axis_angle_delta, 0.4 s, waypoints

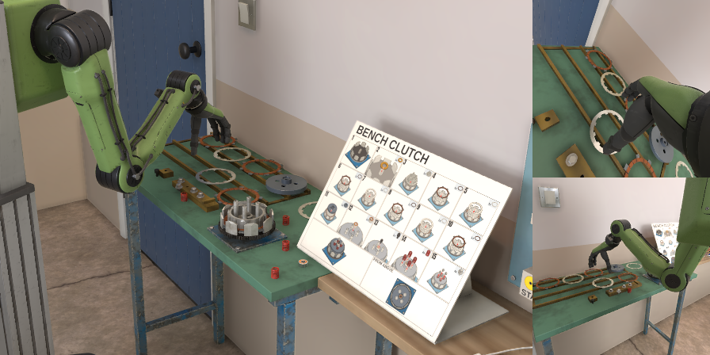R 502 -157 103, 0 -3 -100, 100 4 0, 96, tips 17 -9 124, 22 106 123, 4 106 124, -13 103 121. Base. Camera -1027 -1369 844, 76 51 -40, 56 -83 1

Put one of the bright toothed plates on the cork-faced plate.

position: 0.0 0.0 1.2; rotation: 0.43 -0.55 -0.72 1.2; thumb: 0.0 0.1 0.1; index: 0.0 0.0 0.0; middle: 0.0 0.0 0.0; ring: 0.0 0.0 0.0
base: 0.0 0.0 0.0
